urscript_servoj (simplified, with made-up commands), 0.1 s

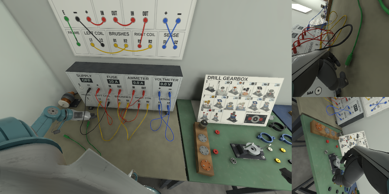R joints -8 30 25 129 52 -83 -51, 376 -371 163, 30 -26 -92, 66 75 0, 11, tips 18 28 106, 17 66 108, 6 43 74. L joints -25 33 39 86 86 -58 -115, 294 558 12, 43 31 -85, -59 81 0, 12, tips 18 -28 106, 17 -66 108, 6 -44 74. Torso joints 407. Base. Head 29 46. Camera 109 39 625, 61 33 -72, 48 -88 0
right: servoj([-0.1415, 0.5165, 0.4363, 2.2595, 0.9136, -1.4473, -0.8977])
right: rq_move(225)
right: set_thumb([0.018, 0.028, 0.106])
right: set_index([0.017, 0.066, 0.108])
right: set_middle([0.006, 0.043, 0.074])
left: servoj([-0.4404, 0.5703, 0.6757, 1.5083, 1.4995, -1.0202, -2.0010])
left: rq_move(224)
left: set_thumb([0.018, -0.028, 0.106])
left: set_index([0.017, -0.066, 0.108])
left: set_middle([0.006, -0.044, 0.074])
set_torso([0.407])
set_base([0.000, 0.000, 0.0000])
set_head([0.4988, 0.7979])

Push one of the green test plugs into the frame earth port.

right: servoj([-0.1422, 0.5163, 0.4372, 2.2599, 0.9141, -1.4472, -0.8981])
right: set_thumb([0.018, 0.028, 0.107])
right: set_index([0.017, 0.066, 0.107])
right: set_middle([0.006, 0.043, 0.073])
left: servoj([-0.4546, 0.5591, 0.6825, 1.5215, 1.5011, -1.0191, -2.0056])
left: rq_move(223)
left: set_index([0.017, -0.066, 0.107])
left: set_middle([0.007, -0.044, 0.074])
